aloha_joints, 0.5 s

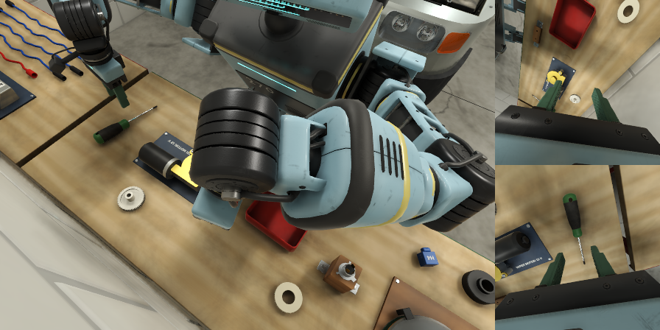R joints 153 69 -102 125 -72 97 -114, 400 -316 962, 0 0 -100, -16 -99 0, 50. L joints 145 29 -80 77 121 -109 -16, 517 135 1108, -15 -22 -96, 95 24 -20, 58. Torso joints 321. Base. Camera 657 260 1494, -45 -28 -85, -57 82 3
[2.534, 0.498, -1.394, 1.338, 2.113, -1.896, -0.273, 0.53, 2.673, 1.203, -1.782, 2.186, -1.254, 1.696, -1.995, 0.45, 0.321, 0.000, 0.000, 0.000]

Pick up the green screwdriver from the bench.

[2.506, 0.541, -1.346, 1.320, 2.223, -1.890, -1.033, 0.53, 2.664, 1.206, -1.788, 2.191, -1.264, 1.688, -1.995, 0.46, 0.320, 0.000, 0.000, 0.000]
